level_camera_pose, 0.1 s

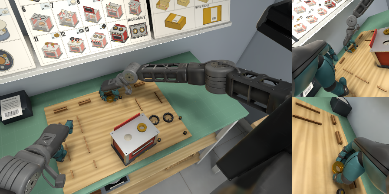R -117 774 581, -3 100 1, -99 -3 12, 31, tips 15 21 124, 24 66 126, 6 67 125, -10 40 62. L -199 587 256, 3 96 26, -11 26 -96, 32, tips 15 -14 108, 15 -79 109, 6 -43 74, -10 -40 66. Base. Camera 798, 7 79 61, 100 -9 0
R471693395497600501401497512031t500500500i500500500m500500500r500500500 L450647314503596526489526404032t500500500i500500500m500500500r500500500 B500500500

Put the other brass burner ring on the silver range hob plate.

R471692395497600501401497512016t500505499i499496499m500497499r500500499 L450647314503596526489526404033m500500499
